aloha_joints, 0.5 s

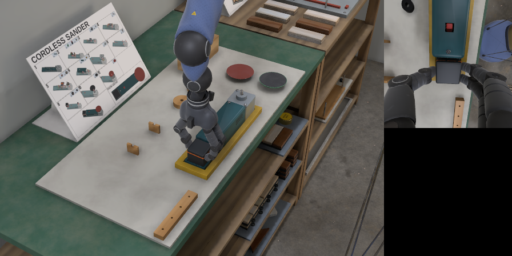R joints 91 16 -124 103 -63 -7 15, 658 -45 79, -1 -10 -99, -94 34 -3, 49, tips 0 -36 176, 15 36 178, -15 36 178. Torso joints 929. Base. Camera 438 1167 1158, 15 -76 -63, -98 -19 0
[1.586, 0.282, -2.159, 1.795, -1.103, -0.117, 0.263, 0.32, 0.000, -0.036, 0.176, 0.015, 0.036, 0.178, -0.015, 0.036, 0.178, 0.929, 0.000, 0.000, 0.000]

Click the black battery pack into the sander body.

[1.577, 0.325, -2.148, 1.795, -1.062, -0.097, 0.213, 0.22, 0.000, 0.000, 0.162, 0.015, 0.007, 0.169, -0.015, 0.007, 0.169, 0.929, 0.000, 0.000, 0.000]
